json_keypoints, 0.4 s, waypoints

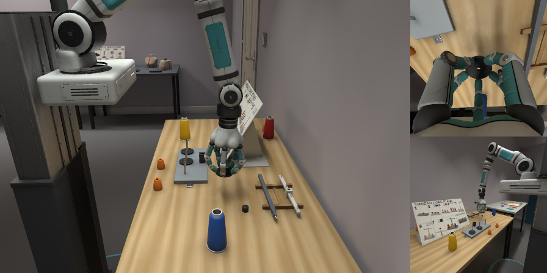R 471 -34 107, -6 0 -100, 40 -92 -3, 43, tips 0 -27 145, 29 -10 146, 18 25 145, -18 24 146, -29 -10 146. Base. Camera 385 -912 589, 3 92 -39, 100 -3 -2
{"arm": {"points": [478.6, -34.2, 226.7, 458.9, -5.3, 107.7, 483.6, -62.7, 106.1], "thumb": [0.0, -27.2, 144.7], "index": [28.8, -9.5, 145.8], "middle": [17.9, 24.8, 145.4], "ring": [-17.6, 24.2, 145.5], "little": [-28.9, -9.7, 145.7]}, "base": [0.0, 0.0, 0.000]}

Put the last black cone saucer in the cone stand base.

{"arm": {"points": [366.5, 64.5, 246.9, 353.0, 84.9, 127.1, 374.1, 41.9, 126.9], "thumb": [0.0, -23.2, 142.9], "index": [18.8, -5.6, 141.7], "middle": [13.0, 17.9, 142.2], "ring": [-12.8, 17.3, 142.1], "little": [-18.9, -5.8, 141.4]}, "base": [0.1, 0.0, 0.000]}
